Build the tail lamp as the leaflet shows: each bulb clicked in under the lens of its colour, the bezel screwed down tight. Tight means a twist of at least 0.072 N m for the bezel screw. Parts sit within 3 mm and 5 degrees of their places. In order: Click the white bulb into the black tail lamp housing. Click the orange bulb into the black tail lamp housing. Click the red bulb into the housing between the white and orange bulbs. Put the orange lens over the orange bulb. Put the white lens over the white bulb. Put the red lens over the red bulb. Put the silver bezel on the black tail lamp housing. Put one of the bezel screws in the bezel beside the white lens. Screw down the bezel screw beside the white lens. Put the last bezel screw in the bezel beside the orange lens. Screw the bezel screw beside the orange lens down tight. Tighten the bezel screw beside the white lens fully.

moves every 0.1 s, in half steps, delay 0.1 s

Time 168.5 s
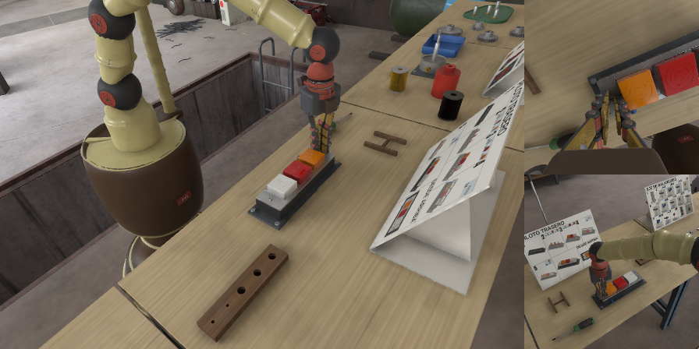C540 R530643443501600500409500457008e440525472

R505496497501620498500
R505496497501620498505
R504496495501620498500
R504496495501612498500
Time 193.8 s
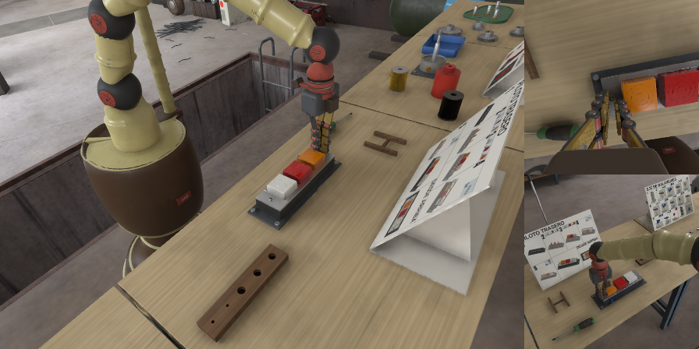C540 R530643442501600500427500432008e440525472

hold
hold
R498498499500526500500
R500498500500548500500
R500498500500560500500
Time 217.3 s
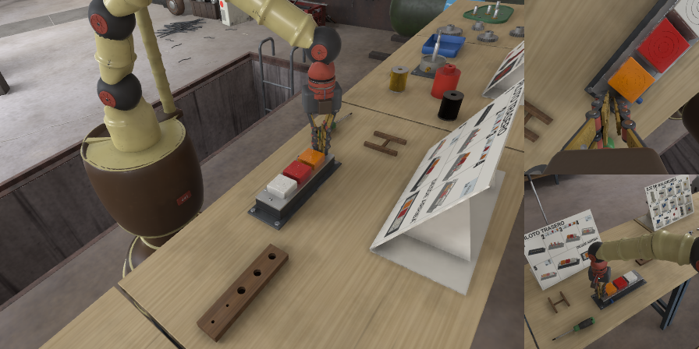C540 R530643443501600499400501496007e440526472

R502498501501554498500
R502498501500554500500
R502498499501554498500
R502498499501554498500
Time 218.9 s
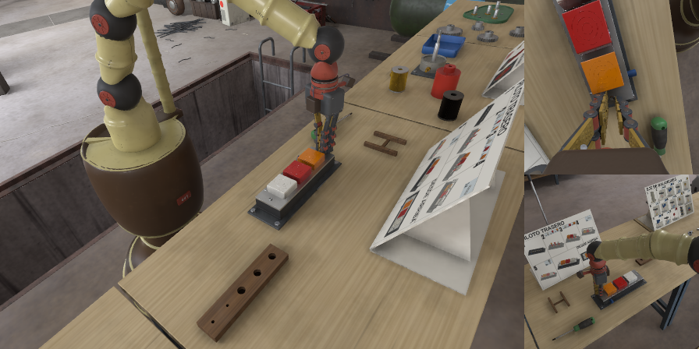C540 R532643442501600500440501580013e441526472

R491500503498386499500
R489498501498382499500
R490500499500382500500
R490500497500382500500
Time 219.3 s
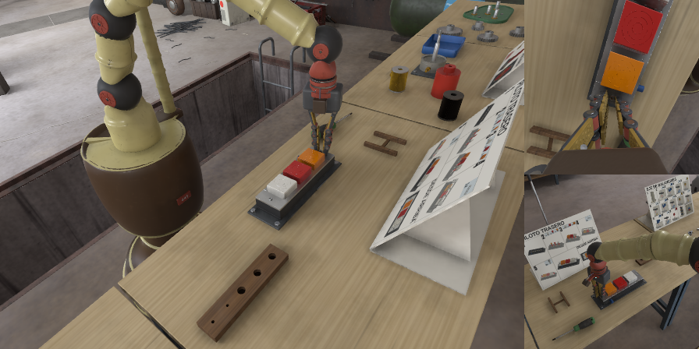C540 R531643443501600499402501521013e441526472

R490500497500382500500
R492500498498390499487
R494500498498428499500
R496500499500470500500
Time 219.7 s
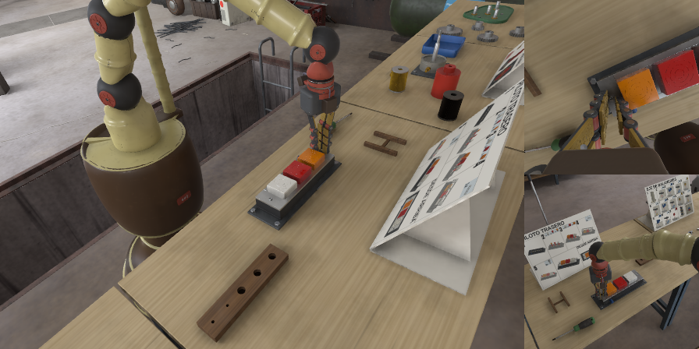C540 R530643443501600500418501443012e440525472

hold
hold
hold
hold
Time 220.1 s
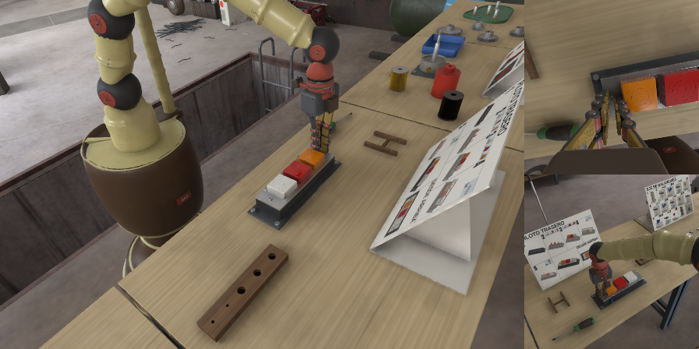C540 R529643443501600500426500433008e440525472

hold
R500498500500524500500
R502498501500548500500
R502498501501560498500
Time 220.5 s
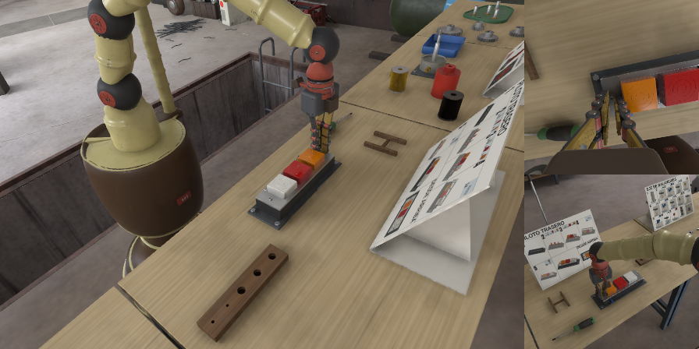C540 R530643443500600500423500436008e440525472

R502498501501560498500
R499498502501546498500
R499498502500532500500
R499498502501522498500
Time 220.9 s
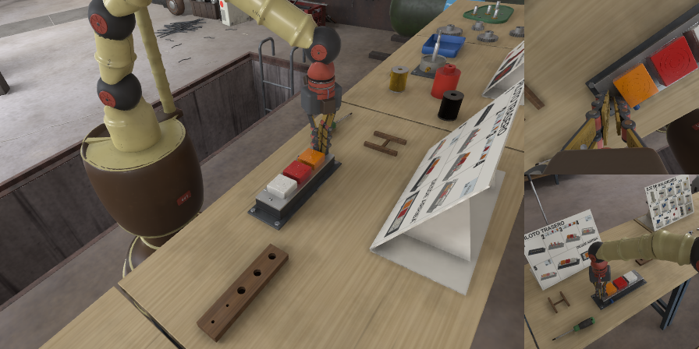C540 R530643443500600500405500470007e440525472

R499498502500520500500
R499498502501520498500
R499498502500524500500
R502498501501536498500
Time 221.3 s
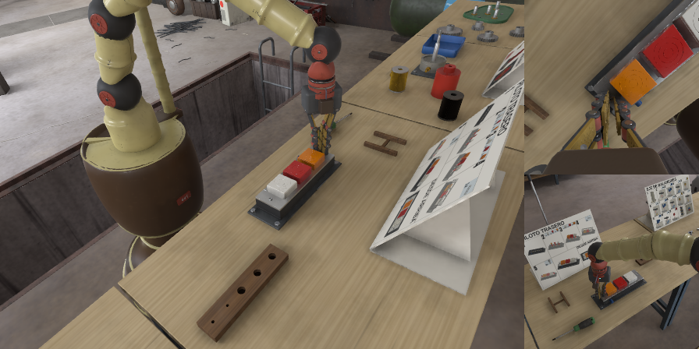C540 R530643443500600499401500484007e440525472

R502498501501548498500
R498496499500498500500
hold
hold
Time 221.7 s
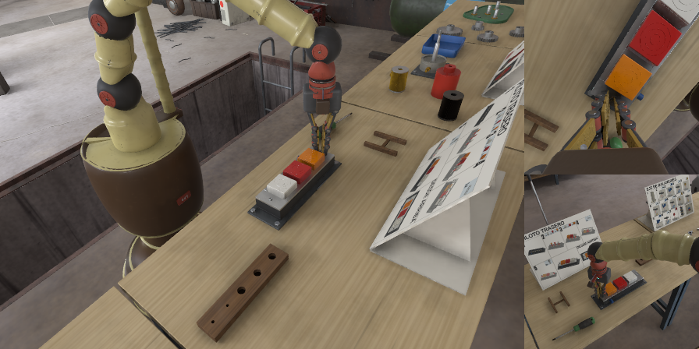C540 R530643443500600499400500501007e441526472

hold
hold
R500496500501522498500
R500498500501544496500
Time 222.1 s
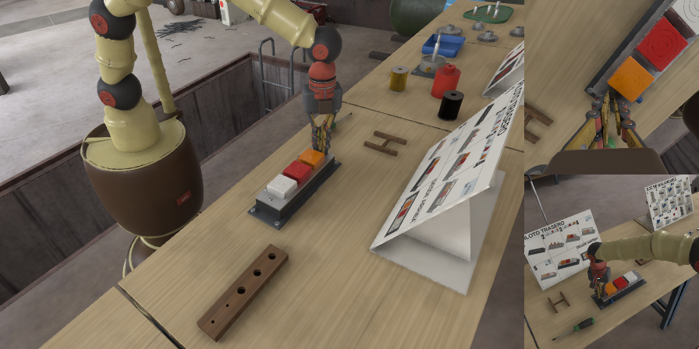C540 R530644443500600499400500494007e441526472

R502498499501556498500
R502498499501558498500
R502498499501558498500
R502498499501558498500
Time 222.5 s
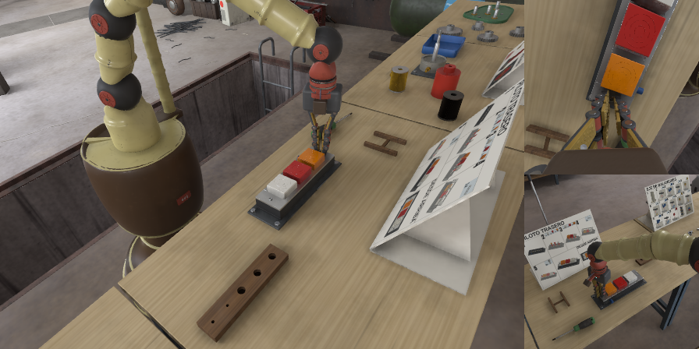C540 R531643442500600499405500532008e441526472

R502498499501558498500
R504498499501558498500
R502498499501558498500
R503498497501554498514
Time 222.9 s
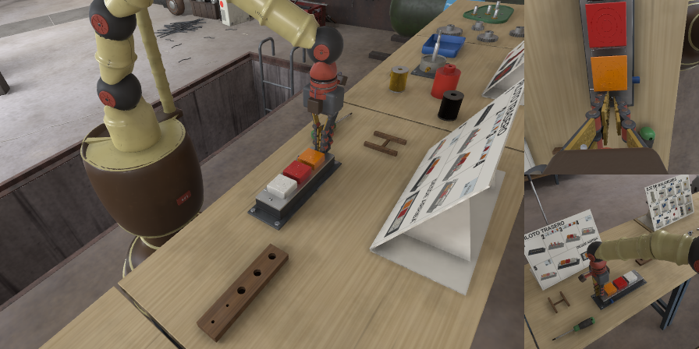C540 R531643442500600500426500567007e441526472

R502498499501534498505
R501498498501514498500
hold
hold
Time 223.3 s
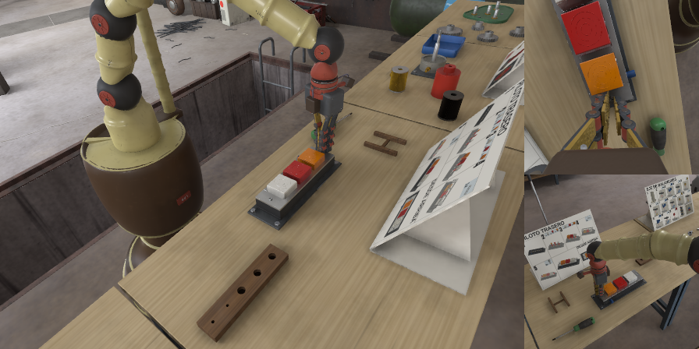C540 R532643442500600500441500581009e442526472

hold
R498498501499492498500
R497498503498454499500
R494500505500412500500
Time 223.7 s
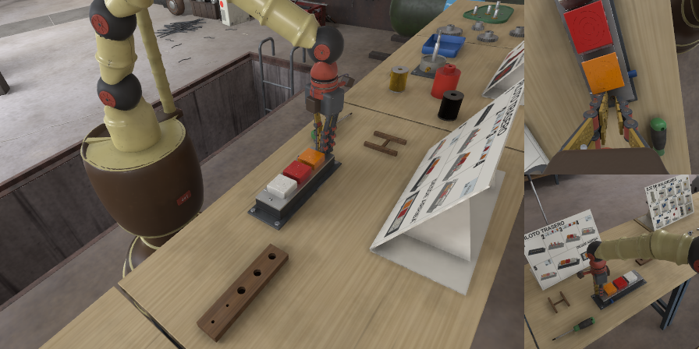C540 R532643442501600499437501578013e441526472

R491500502500388500500
R489500501500382500500
R490500499498380499500
R490500499498382499500
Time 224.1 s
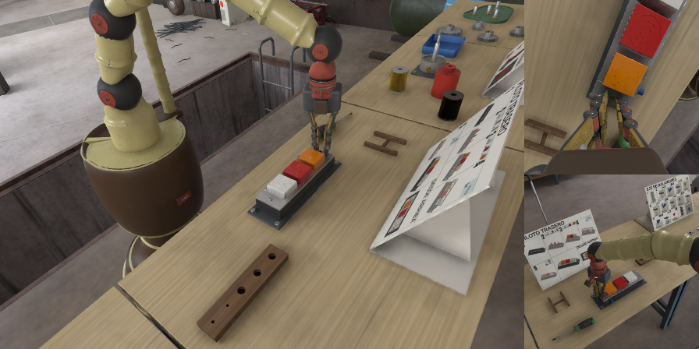C540 R531643443501600500401501511013e441526472

R490500497500382500500
R493500496500390500487
R495500496500428500500
R496500499498470499500
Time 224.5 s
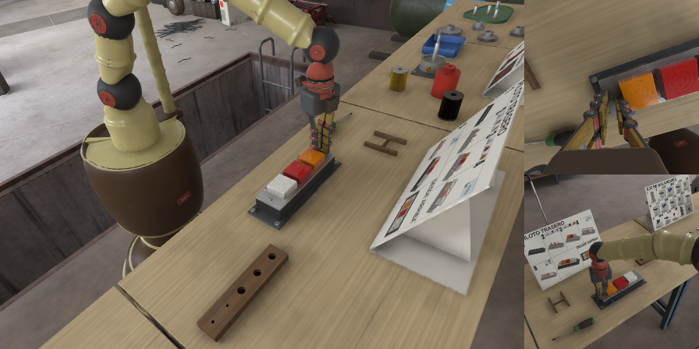C540 R530643442501600500422501437012e440525472

hold
R498498499
hold
hold
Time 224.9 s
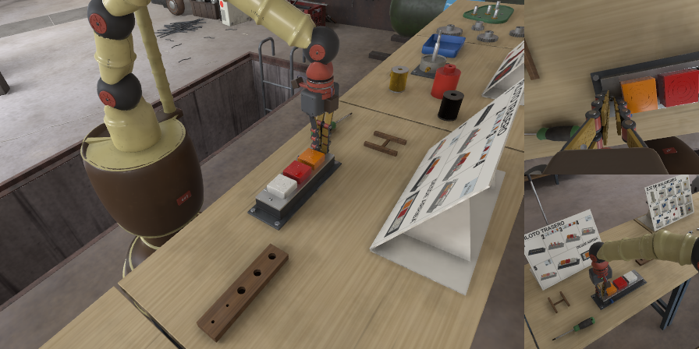C540 R530643442501600499426500432008e439525472

hold
R498498499500524500500
R500498500500548500500
R500498500501560498500
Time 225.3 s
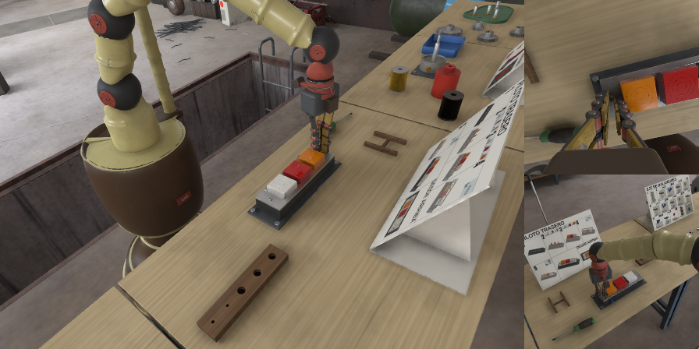C540 R530643442501600499420500440008e440525472

R496496499500482500500
hold
R496496501500474500500
hold
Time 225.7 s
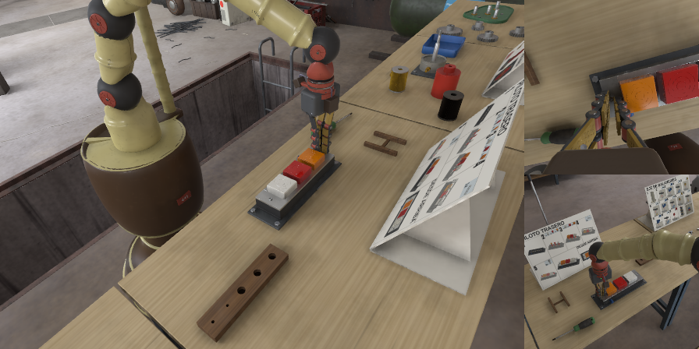C540 R530643442501600499422500438007e440525472

hold
R498498501500522500500
R498498501502546501500
R499498502502558501500
R499498502502558501500
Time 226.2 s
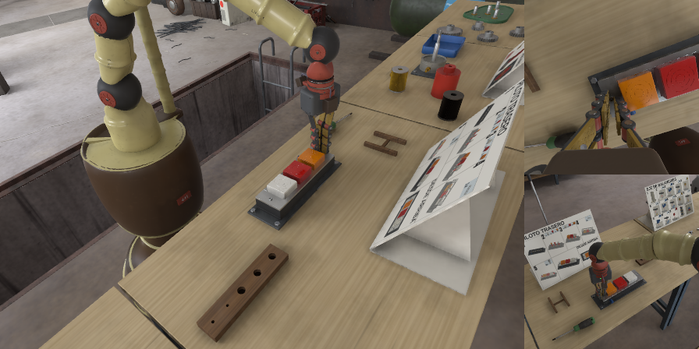C540 R530643443501600499414500450007e440525472

R499498502500556500500
R500498500500556500500
R500498500500556500500
R500498500501556498500
